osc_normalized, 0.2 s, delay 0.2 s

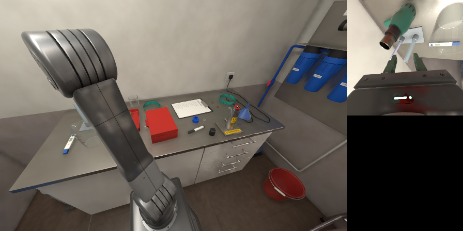R 604 301 247, 50 35 -79, -86 33 -40, 46. Base. Camera -87 -23 610, 74 -22 -64, -28 -96 0

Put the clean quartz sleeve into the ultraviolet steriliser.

[0.070, 0.161, -0.003, 0.233, 0.082, -0.224, 0.17, 0.000, 0.000, 0.000]
